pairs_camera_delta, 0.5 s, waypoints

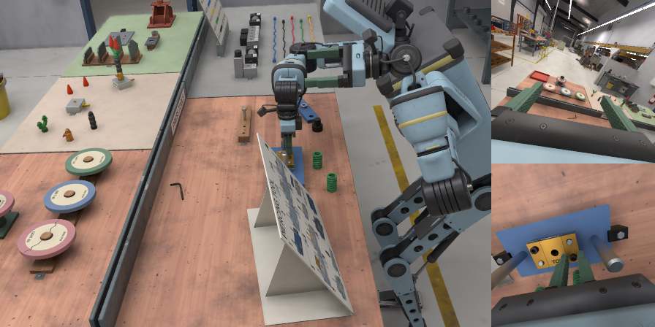R 144 -50 1800, 8 84 53, 5 -54 84, 18. L 152 -221 1252, -98 3 20, 13 -67 73, 110. Base. Camera 1013, -7 -84 -54

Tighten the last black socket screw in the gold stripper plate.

R: position x=+1 y=+0 z=+0 rotation rx=-4.3 ry=-51.3 rz=-32.5 | L: position x=+0 y=+0 z=+0 | base forward=+0 left=-1 turn_left=+0.0
